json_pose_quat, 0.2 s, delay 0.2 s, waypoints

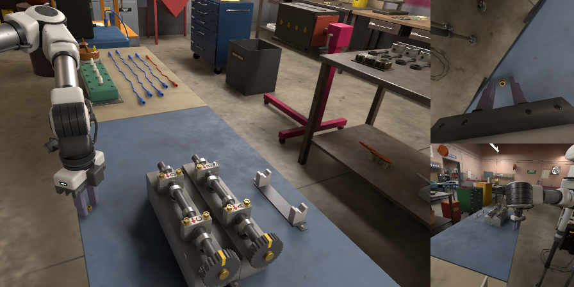R 489 -162 15, 0 1 -100, 81 58 0, 31. Base. Camera 357 -744 530, 56 64 -52, 77 -63 6
{"arm": {"position": [0.489, -0.162, 0.015], "rotation": [0.002, -0.457, -0.889, -0.002], "gripper": 0.031}, "base": [0.000, 0.000, 0.000]}

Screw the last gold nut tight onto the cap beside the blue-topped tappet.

{"arm": {"gripper": 0.000}}
